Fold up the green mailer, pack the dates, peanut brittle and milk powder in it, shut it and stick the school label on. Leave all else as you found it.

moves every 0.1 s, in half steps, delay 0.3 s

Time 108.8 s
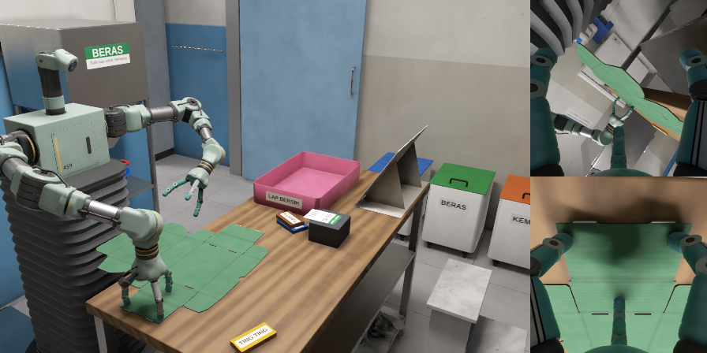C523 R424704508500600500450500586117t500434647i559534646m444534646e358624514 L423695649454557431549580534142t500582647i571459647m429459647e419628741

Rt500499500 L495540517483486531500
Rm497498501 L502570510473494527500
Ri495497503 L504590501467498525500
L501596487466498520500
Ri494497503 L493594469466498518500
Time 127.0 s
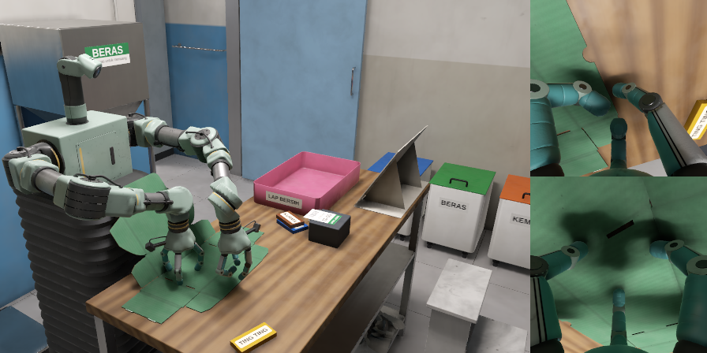C523 R439704544500600501498499600080t500452646i542524646m459524646e397619493 L484696528516599496594483471009t500500647i516490609m484491608e456620596

Ri499503503m498501502 L503522503
L504546504
L502554504
Rm497501502 L498542506
Rt500501500i499504502 L486522509
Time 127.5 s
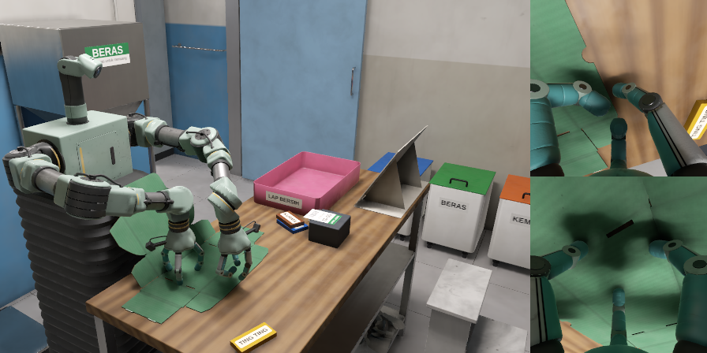C523 R439704544500600500498500600080t500452647i542523647m459524647e398619494 L484697528517598495594482471009t500500647i516490609m484491608e456620596

Rt500500499 L477508514
L470508519
L471508520
R494544498497500500500 L474508517
Rt500500501 L474508517
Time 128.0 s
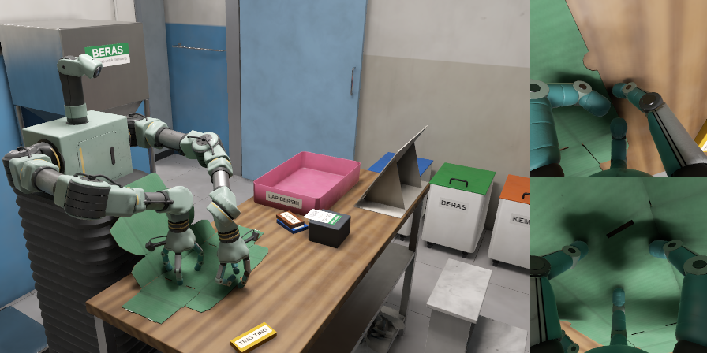C523 R439704544500600501498499600080t500452647i542523647m459524647e397619493 L483704529517598495594482472009t500500647i516490609m484491608e457624597

Ri499505502m496501501 L478510515t500495498
Rt500500501 Lt500494497
L491508510
L494504510t500487494
L495500509t500485493
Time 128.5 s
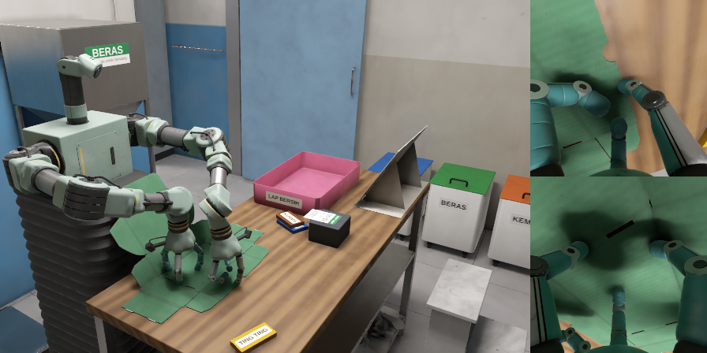C523 R439704544500600502498498600080t500452646i542524647m459524647e397620493 L478704532518598494594481472015t500509651i516490609m484491608e460621601

L496494507t500483492
Rt500499501 L496488507t500482492
L496484507t500481491
L493480507t500483492
Rm495500502 L491476510t500481490
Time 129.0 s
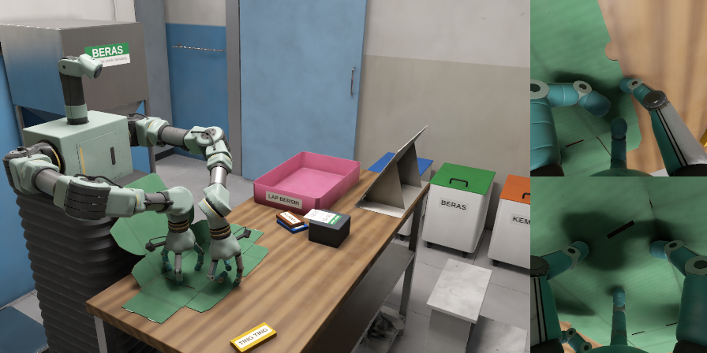C523 R439704544500600501498499600080t500453646i542524646m459525646e397619493 L478703532518598494594481471016t500510651i516490609m484491608e460621601

L487472512502498504500t500480489
L484470512502498507500t500479488
Rt500498501 L481468512505498510500t500478487
L480470514505500512500t500477486
L481480512t500476485
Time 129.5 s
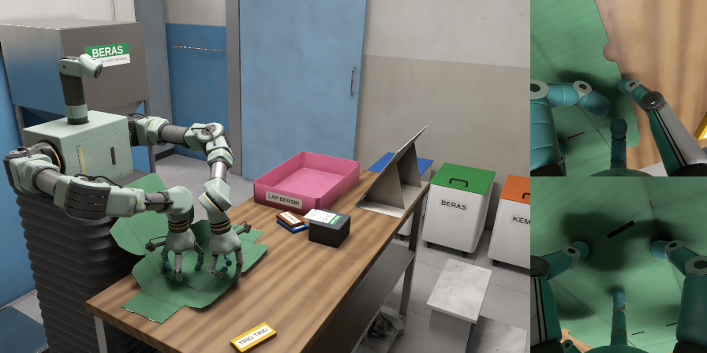C523 R439704544500600501498499600080t500453646i542524646m459525646e397619493 L478699532518598494594481471014t500508651i516490609m484491608e460617602

Rm494499502 Lt500476484
Lt500476483
Lt500476483
Lt500477483
Rt500498501 Lt500478484
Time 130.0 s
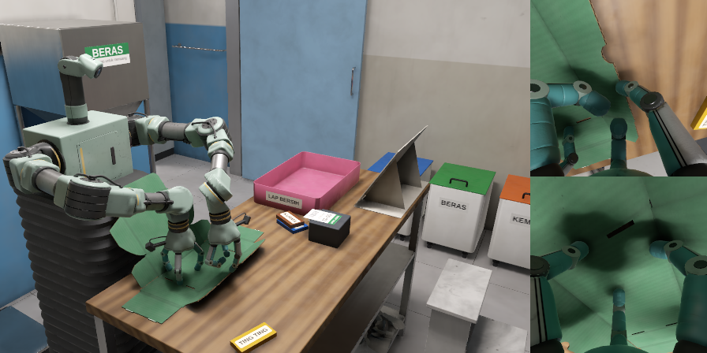C523 R439704544500600501497499600080t500452647i542524646m459524646e397619493 L476692533514599495595485471012t500504649i516490609m484491608e461613603

L486510506505498507500
L507502501503488508500t500479484
L532494494503476511500t500479484
L548518489503470511500t500483487
Rt500498501i499506502m493500501 L553544488502472513500t500504504
